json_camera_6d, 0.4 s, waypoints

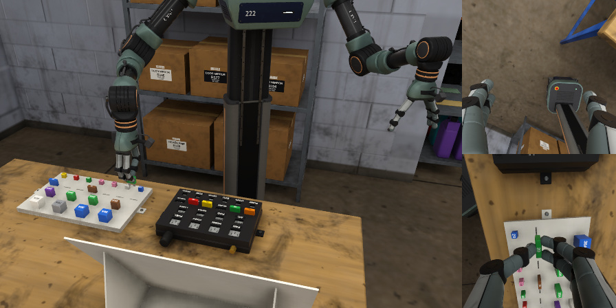R -297 63 1094, -3 91 42, -26 40 -88, 4, tips 0 -11 145, 12 10 146, -12 10 146. L 570 -91 1160, -1 87 49, -97 11 -22, 126, tips 0 75 145, 12 -74 147, -12 -74 147. Base. Camera 678, 1 -87 -48
{"right": {"position": [-0.297, 0.063, 1.094], "rotation": [0.966, 0.137, -0.219, -0.256, 0.396, -0.882], "gripper": 0.004, "thumb": [0.000, -0.011, 0.145], "index": [0.012, 0.010, 0.146], "middle": [-0.012, 0.010, 0.146]}, "left": {"position": [0.570, -0.091, 1.160], "rotation": [0.244, 0.475, -0.845, -0.970, 0.106, -0.220], "gripper": 0.126, "thumb": [0.000, 0.075, 0.145], "index": [0.012, -0.074, 0.147], "middle": [-0.012, -0.074, 0.147]}, "base": [0.000, 0.000, 0.000]}

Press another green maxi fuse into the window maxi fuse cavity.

{"right": {"position": [-0.197, 0.079, 1.071], "rotation": [0.966, 0.138, -0.218, -0.256, 0.406, -0.877], "gripper": 0.000, "thumb": [0.000, 0.001, 0.139], "index": [0.012, 0.000, 0.142], "middle": [-0.012, 0.000, 0.142]}, "left": {"position": [0.570, -0.091, 1.160], "rotation": [0.244, 0.474, -0.846, -0.970, 0.105, -0.221], "gripper": 0.126, "thumb": [0.000, 0.075, 0.145], "index": [0.012, -0.074, 0.147], "middle": [-0.012, -0.074, 0.147]}, "base": [0.000, 0.000, 0.000]}
